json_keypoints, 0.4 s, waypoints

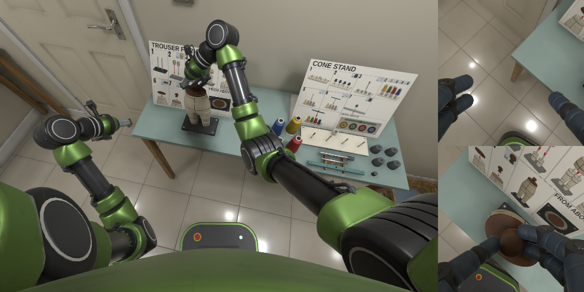R 644 97 1036, 29 20 -93, 57 -82 0, 19, tips 0 -19 144, 12 15 145, -12 19 146. L 472 379 990, 45 21 -87, 42 -91 0, 82, tips 0 50 145, 12 -49 146, -12 -49 147. Base. Camera 98 2 1595, 46 0 -89, 1 -100 0
{"right": {"points": [608.2, 73.1, 1148.1, 632.4, 113.1, 1035.9, 654.6, 81.3, 1036.0], "thumb": [0.0, -18.9, 143.6], "index": [11.5, 15.4, 145.0], "middle": [-11.5, 18.6, 145.7]}, "left": {"points": [417.9, 353.3, 1094.5, 493.1, 333.0, 990.1, 449.9, 425.0, 990.6], "thumb": [0.0, 50.0, 145.1], "index": [11.5, -48.6, 146.4], "middle": [-11.5, -48.7, 146.5]}, "base": [0.0, 0.0, 0.000]}

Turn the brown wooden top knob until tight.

{"right": {"points": [601.9, 92.0, 1148.5, 642.2, 110.0, 1036.3, 646.0, 87.2, 1036.4], "thumb": [0.0, -1.9, 136.7], "index": [11.5, 2.3, 140.0], "middle": [-11.5, 1.6, 139.7]}, "left": {"points": [417.7, 352.9, 1094.7, 493.0, 332.6, 990.2, 449.7, 424.7, 990.8], "thumb": [0.0, 50.2, 145.1], "index": [11.5, -48.7, 146.4], "middle": [-11.5, -49.1, 146.5]}}
